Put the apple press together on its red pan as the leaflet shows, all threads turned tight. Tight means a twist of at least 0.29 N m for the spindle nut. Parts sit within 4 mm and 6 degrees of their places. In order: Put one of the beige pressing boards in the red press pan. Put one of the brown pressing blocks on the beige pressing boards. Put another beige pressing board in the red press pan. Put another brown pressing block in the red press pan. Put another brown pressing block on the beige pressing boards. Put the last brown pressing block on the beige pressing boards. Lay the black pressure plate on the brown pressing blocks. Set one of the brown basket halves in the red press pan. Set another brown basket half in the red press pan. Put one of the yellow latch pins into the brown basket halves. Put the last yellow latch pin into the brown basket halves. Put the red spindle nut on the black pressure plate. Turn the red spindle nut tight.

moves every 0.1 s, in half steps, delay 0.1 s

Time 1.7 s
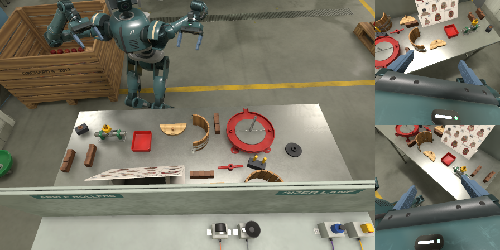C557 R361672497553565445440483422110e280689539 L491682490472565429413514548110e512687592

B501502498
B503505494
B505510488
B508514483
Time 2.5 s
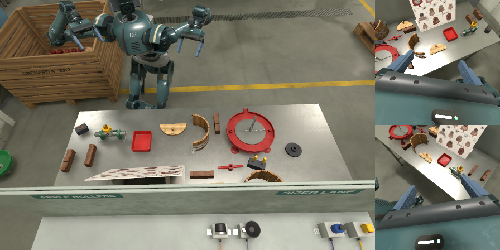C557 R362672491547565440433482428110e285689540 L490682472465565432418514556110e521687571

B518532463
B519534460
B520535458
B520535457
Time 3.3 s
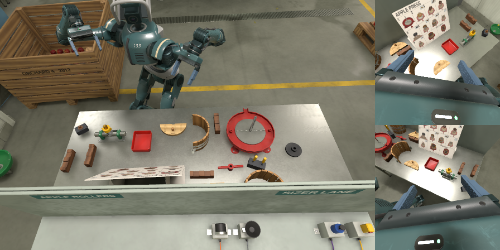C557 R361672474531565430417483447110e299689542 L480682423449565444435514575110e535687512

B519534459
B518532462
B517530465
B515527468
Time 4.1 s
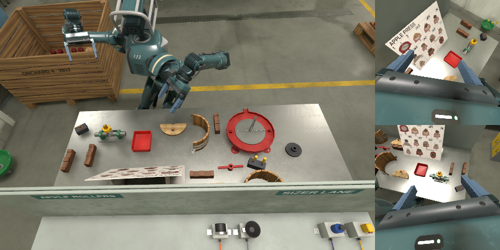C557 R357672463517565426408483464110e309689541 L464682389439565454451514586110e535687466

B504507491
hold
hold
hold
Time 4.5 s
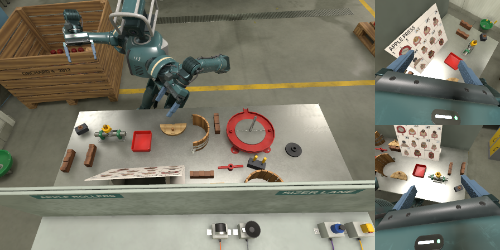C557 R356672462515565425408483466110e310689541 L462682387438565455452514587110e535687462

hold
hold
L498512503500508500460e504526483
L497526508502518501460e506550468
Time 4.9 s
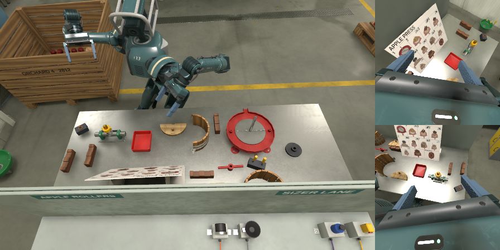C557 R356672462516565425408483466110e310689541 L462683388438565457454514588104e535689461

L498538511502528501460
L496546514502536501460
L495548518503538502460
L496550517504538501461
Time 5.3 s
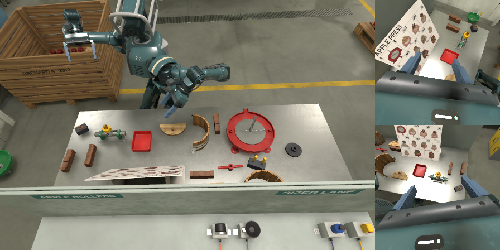C557 R356672462515565425408483466110e310689541 L461692391428564474477512596068e536699456

L496552517503538499500
L496550517502538501500
L498550518502538501500
L499550516503538499500
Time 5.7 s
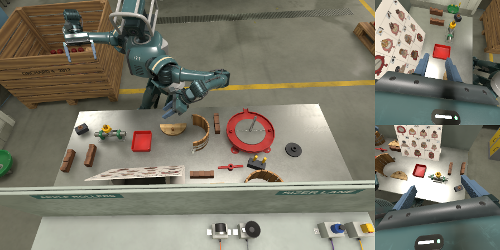C557 R356672462515565425408483466110e310689541 L460703394423564497505511599038e536705453

L499550516504538498500
L501550517503540499500
L501550517503540499500e493514474
L501550517503538499500
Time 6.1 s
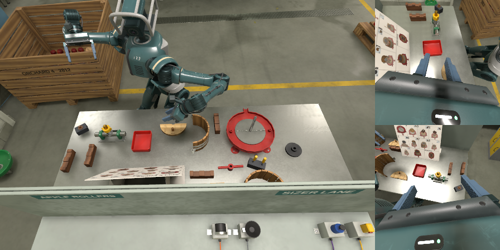C557 R356672462515565425408483466110e310689541 L460714398426564521534509594038e535708448

L502550516504538498500e493494474
L502550516504538498500
L502550516503538499500
L503550517503538499500
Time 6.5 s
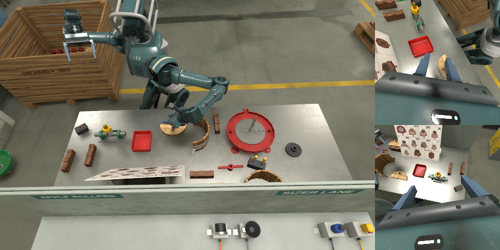C557 R356672462515565425408483466110e310689541 L461726402436564542559506580038e533708442

L505550515501538498500
L503550514501538498500
L503550514502538497500
L506552513502538497500
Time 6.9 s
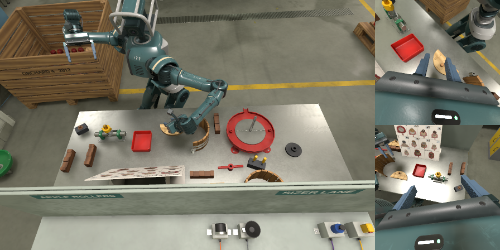C557 R356672462515565425408483466110e310689541 L461737405451564560580505560038e530707435

L506552513501538498500
L504550512501536498500e479504462
L505550510502536497500
L505550510502538497500
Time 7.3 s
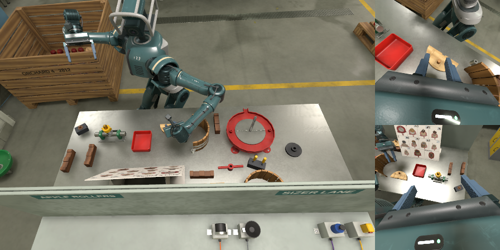C557 R356672462515565425408483466110e310689541 L463748408471563572594503535038e526706427

L507548512499538497500
L506546509499534497500
L505538508501528498500
L503532507501524498500
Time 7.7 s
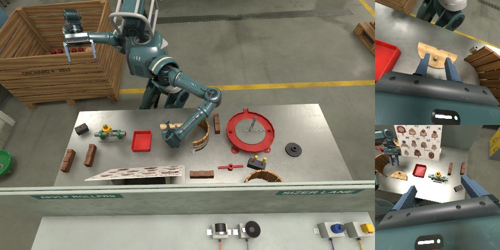C557 R356672462515565425408483466110e310689540 L464758411492563577599501510038e521705419

L502522504498516499500
L502512501498510499500
hold
L500502500
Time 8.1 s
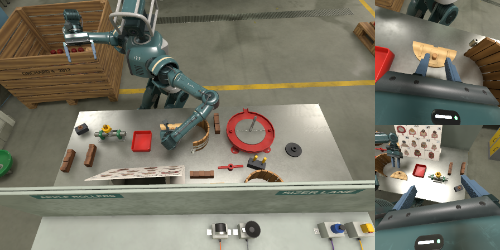C557 R356672462515565425408483466110e310689540 L464761411499563578600500501038e519705417

hold
hold
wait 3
L498516511
L495534523
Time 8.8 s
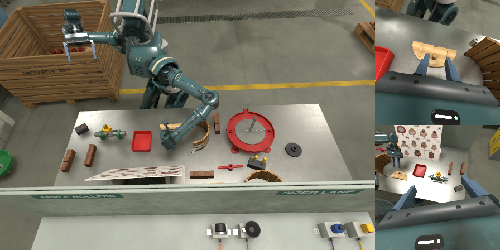C557 R356672462515565425408483466110e310689540 L464763412499563577600500501038e519705417

L495544530
L494546532
L493542529
L495534523
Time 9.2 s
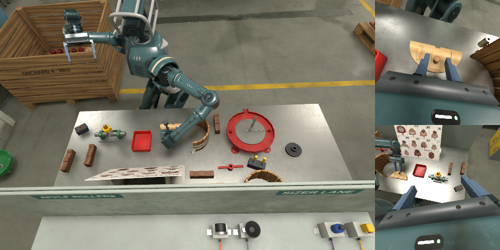C557 R356672462515565425408483466110e310689540 L463772419499563578600500501038e518705416

L498518511
hold
L500500500
L500500500502498501462
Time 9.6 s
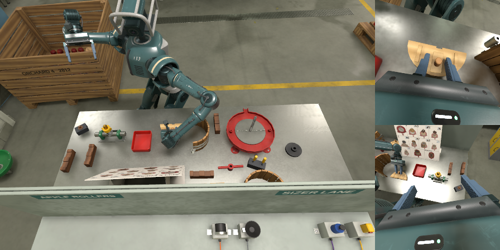C557 R356672462515565425408483466110e310689540 L463775420499563578600500501038e518704416

hold
L500500500500500500500
hold
hold
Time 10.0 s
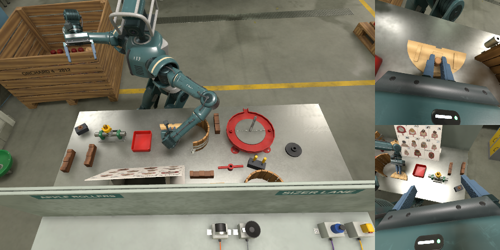C557 R356672462515565425408483466110e310689540 L463775420499563578600500502015e518704416

hold
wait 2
L501478498
L502456497500496500500e515506521
L501450491500490500500e520508525
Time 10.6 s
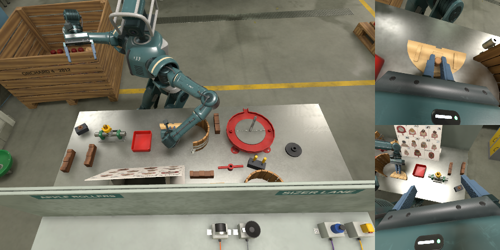C557 R356672462515565425408483466110e310689540 L463770420498563578600500503015e520705418

L500452481500482500500
L500456471503474499500
L500460467503470499500
L500460464500468500500
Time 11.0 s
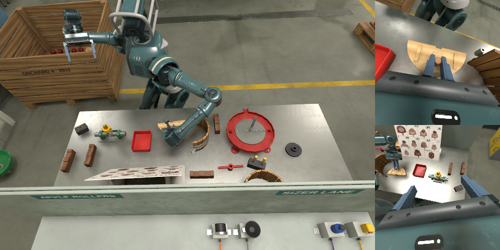C557 R356672462515565425408483466110e310689540 L463760414484563576598500521015e523705423

L499458461500466500500
L499460461500464500500
L500460460500464500500
L500458460500466500500e511506519
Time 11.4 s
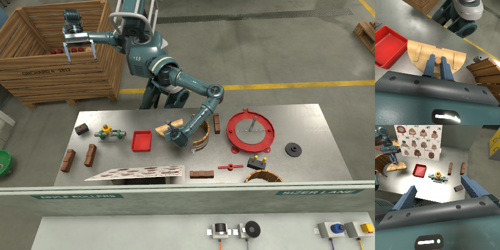C557 R356672462515565425408483466110e310689540 L463751405465563569589500546015e526705427

L500458460500466500500e509506515
L499462461500466500500e507508514
L501464465500470500500e507502512
L501472472501476503500e505500510
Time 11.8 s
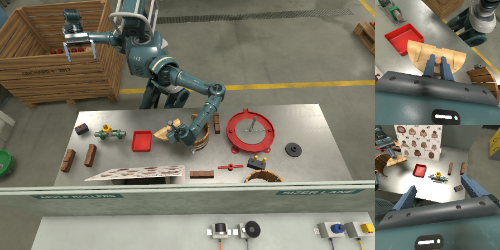C557 R356672462515565425408483466110e310689540 L463743396449563558575500566015e528706430

L500480481502484501500
L499490490500492500500
hold
L500500500
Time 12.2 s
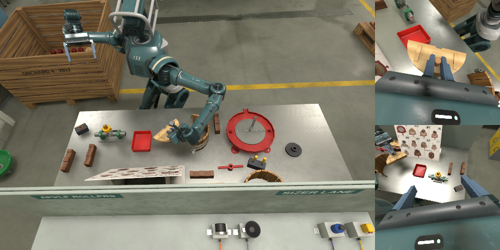C557 R356672462515565425408483466110e310689541 L463740394444563554569500572015e528706431

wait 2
B501499506
B502499515
B503499526
B504498536
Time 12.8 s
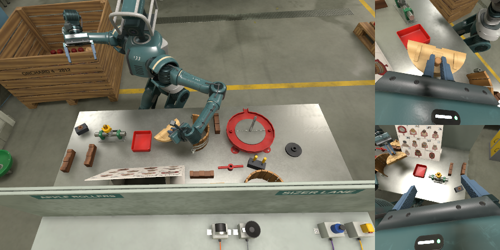C557 R357672460518565426409483463110e308689535 L466740395443563552567500574015e531706435

B505497546
B506497554
B508497562
B509497568
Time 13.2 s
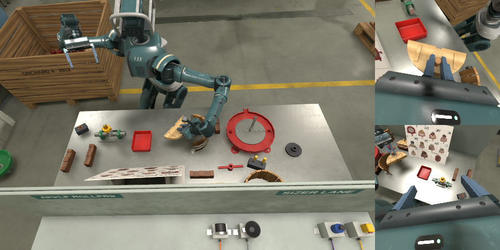C557 R364672449528565429415483450110e304689515 L481740400435563543556500583015e540706451

B509496573
B509496576
B509496579
B509496579
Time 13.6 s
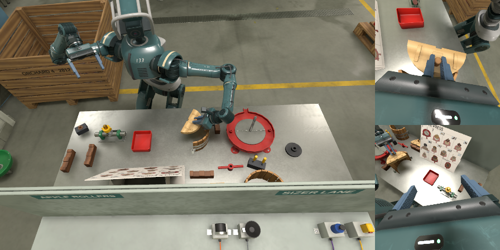C557 R378672434543565437429483432110e304689484 L502740413427563528536500593015e549706476

B510496578
B510496576
B509497572
B507497566
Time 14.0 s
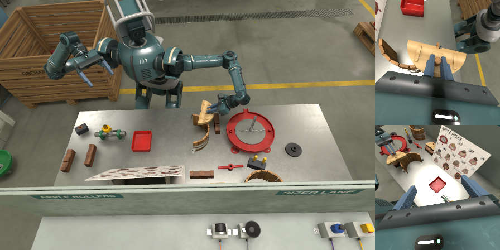C557 R395672422557565449446483417110e312689454 L521740430423563510513500599015e551706503

B507497559
B506497552
B505498543
B504498533
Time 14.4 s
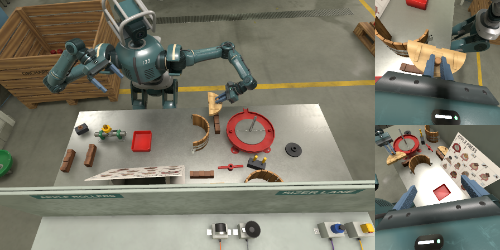C557 R409672416565565460461483409110e321689435 L532740446422563496496500600015e549706521

B503499522
B501499512
hold
hold
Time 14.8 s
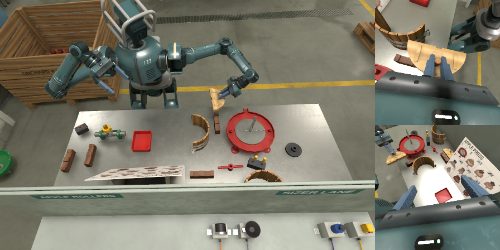C557 R414672415567565464467483407110e324689430 L535740452423563492490500599015e548706526

hold
hold
hold
L509502494500492500500
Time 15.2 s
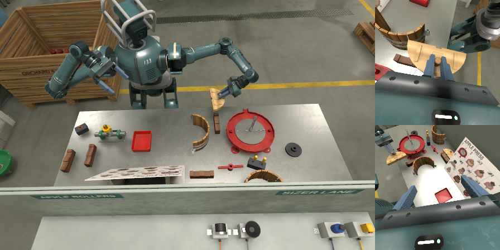C557 R414672415567565464467483407110e324689430 L535740452423563492490500599015e548706526

L517504485500482500500
L526506479500472500500
L534506474500466500500
L537508472499462502500
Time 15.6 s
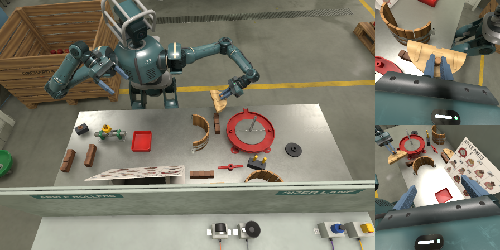C557 R414672415567565464467483407110e324689430 L539742449425563480475500597015e548706528

L536508471499462502500
L536508471500462500500
L539508470500462500500e493506514
L539508473500462500500e493506514
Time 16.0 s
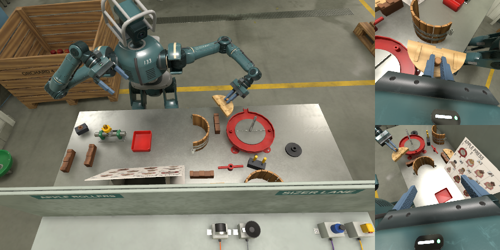C557 R414672415567565464467483407110e324689430 L547744442433563460448500586015e546707530

L539508473500462500500e492506512
L539508473500462500500
L540510471500462500500
L542512472500462500500
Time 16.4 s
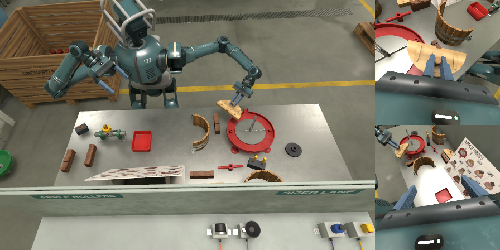C557 R414672415567565464467483407110e323688430 L556746436448563443426500567015e545707532

L541508474500462500500
L540508476500462500500
L541508474500462500500
L541508474500462500500
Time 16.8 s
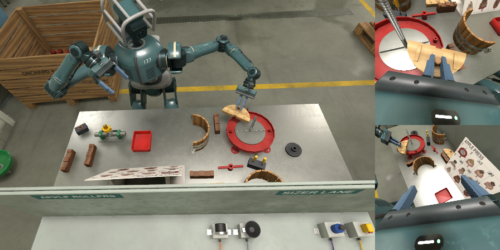C557 R414672415567565464467483407110e323688430 L565748431466563430410500543015e545706533

L542508475500462500500
L541508477500464500500
L538506479498466499500
L531506482498470499500
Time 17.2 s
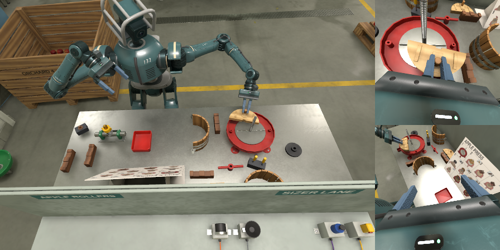C557 R414672415567565464467483407110e323688430 L574750425487563424401500517015e545703533

L526506486500476500500
L518504490500484500500
L510500495500490500500
L506500499
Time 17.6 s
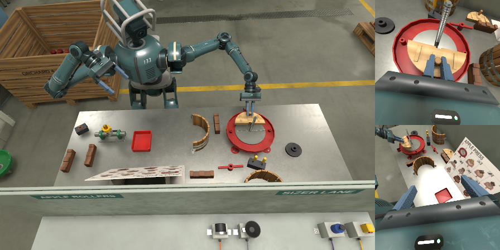C557 R414672415567565464467483407110e323688430 L579751423499563422400500501015e546700531

hold
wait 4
L500498500
hold
hold
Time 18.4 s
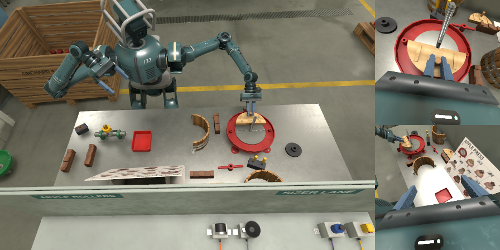C557 R414672415567565464467483407110e323688430 L580751423500563422400500500015e546700531

hold
L499518490500498500500e505510489
L499534480e509516482
L500534478498498499500
L500520486
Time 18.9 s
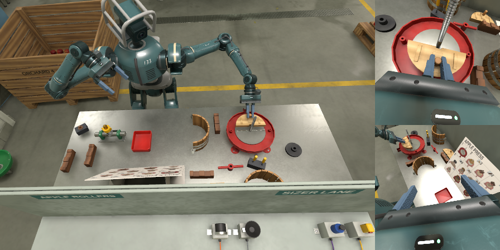C557 R414672415567565464467483407110e324689430 L580756420501563422400500499015e548702528

L499512494
hold
hold
hold
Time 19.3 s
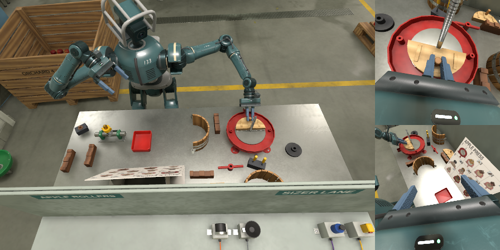C557 R414672415567565464467483407110e324689430 L580758419502563422400501498015e548702527

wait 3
L501500498
hold
L499504497
L498508499
L500506500
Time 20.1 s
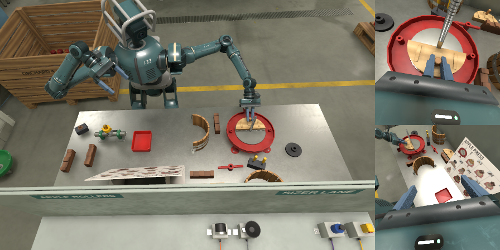C557 R414672415567565464467483407110e324689430 L579759418502563422400501498015e548703527

hold
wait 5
L500502500502500501517
hold
hold
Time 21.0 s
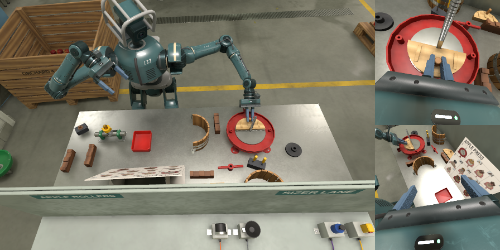C557 R414672415567565464467483407110e324689430 L580760418501563422400500498023e548703526

hold
hold
hold
L501478510
L498456518
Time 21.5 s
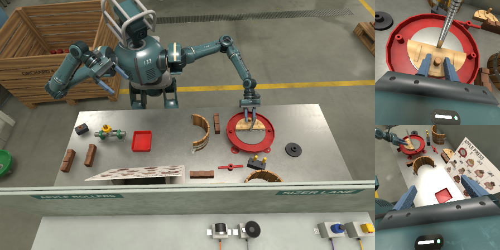C557 R414672415567565464467483407110e324689430 L579759418501563422400500499032e548702527

L491446518
L481446507498504499506
L464456486496508499500
L445468467493512500500
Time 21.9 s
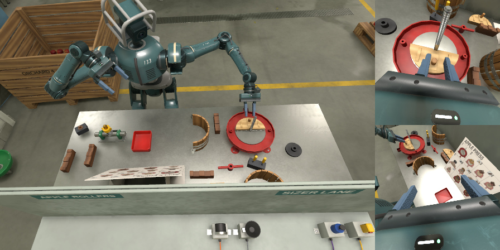C557 R414672415567565464467483407110e324689430 L577748421500562422400501500038e546699531

L432486451493514500500
L426502445493516500500
L426520445492516502500
L435534450492514502500
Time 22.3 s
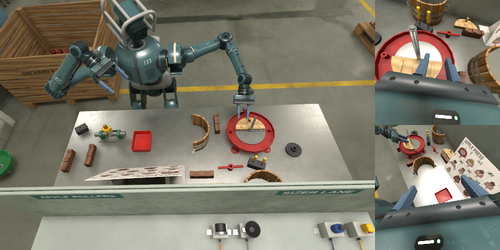C557 R414672415567565464467483407110e324689430 L562746410491558419401501511038e549699525

L449532462494510501500
L463524473496508502500
L480514487
hold
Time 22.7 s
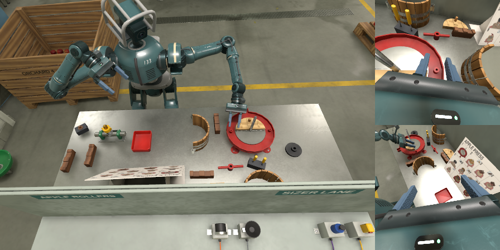C557 R414672415567565464467483407110e324689430 L551752402485555418402500518038e551701520

hold
hold
B499502497
B498506488
B496513476
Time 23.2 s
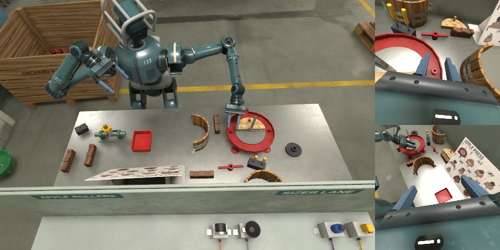C557 R414672415567565463466483408110e324689432 L551752402484555418402500519038e552701518

B495520464
B493526454
B492530447
B492533442
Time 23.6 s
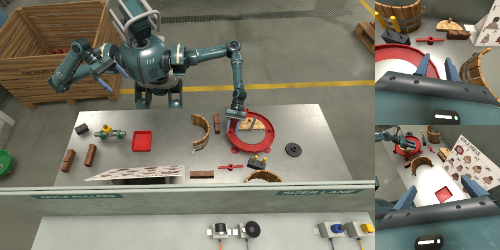C557 R412672419562565456456483412110e325689447 L547752389474555420405500530038e563701503

B492534439
L501502498 B492534440
B492532444
B493528450
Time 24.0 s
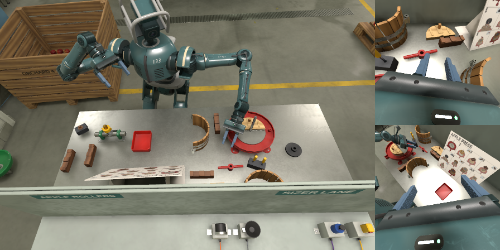C557 R411672424553565445440483422110e330689468 L538752371460555426412500547038e574701481

B494523458
B495517469
B497511481
B499504492
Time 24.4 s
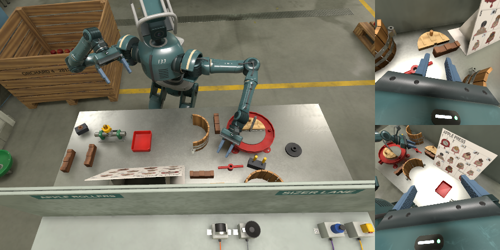C557 R411672428546565440432483429110e335689480 L531752361452555431418500557038e579701467

hold
hold
hold
hold
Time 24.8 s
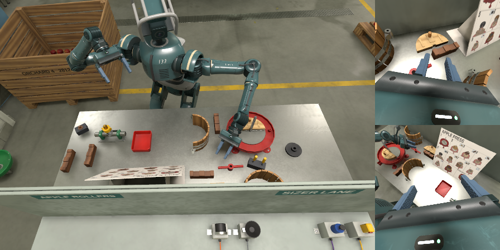C557 R410672429546565439431483430110e335689480 L530752360452555431418500557038e578701467

hold
R497502498500500500460 L498500496
R484516492500504500460 L491496480
R466532483501508498460 L483494460500502500500
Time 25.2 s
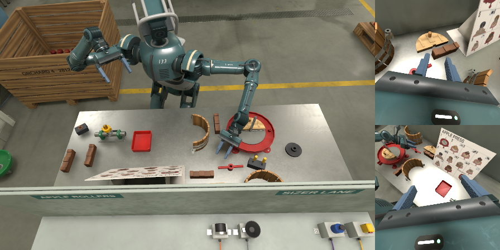C557 R410673428546565439431483430102e334690480 L530752359452554431418500557038e578701465

R447548475501512496460 L473490439500504500500
R434560469501516496463 L468488424500504500500
R429566466501518496500 L465486415500504500500
R428568465501518496500 L462486411500504500500
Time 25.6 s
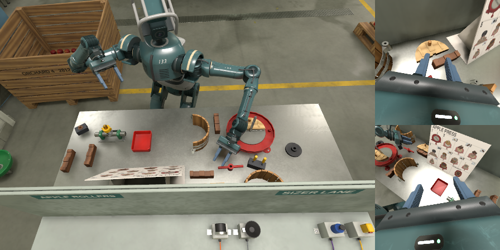C557 R398684423541564435424485437066e328701489 L524750345450554433420500560038e574703449

R426568464501518496500 L463488414500506500500
R426568464501518496500 L467492419500508500500
R428568465501518496500 L478508431500516500500
R428568465501518496500 L491526449500524500500
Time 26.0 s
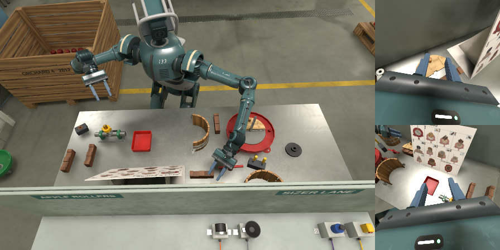C557 R382699415534563430416488448052e324711499 L517748327446555436424499564038e565706432

R428568465501518496500 L506538476497526501500
R426568466499518497500 L516544498497526501500
R426566466498518496500 L517538506497522501500
R426566464499518494500 L514530504498518499500
